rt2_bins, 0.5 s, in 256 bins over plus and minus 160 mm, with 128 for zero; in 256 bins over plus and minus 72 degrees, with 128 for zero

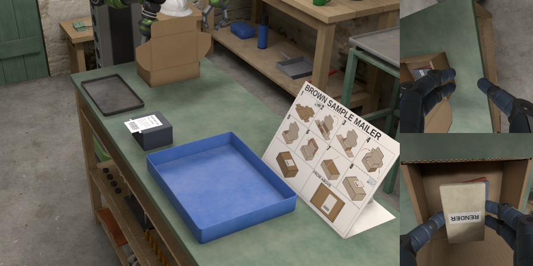R 546 -48 980, 6 28 -96, -4 96 28, 50, tips 0 -36 145, 12 31 146, -12 31 146. L 487 243 1014, 7 -34 -94, 31 90 -30, 30, tips 0 24 146, 12 -23 146, -12 -23 147. Base. Camera 2447 -839 1878, -75 39 -54, 46 89 0

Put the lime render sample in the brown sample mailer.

0 130 142 111 120 131 132 183 128 128 128 128 128 128 128 128 128 128 129 128 128 128 128 194 128 128 128 128 128 128 128 128 128 128 128 128
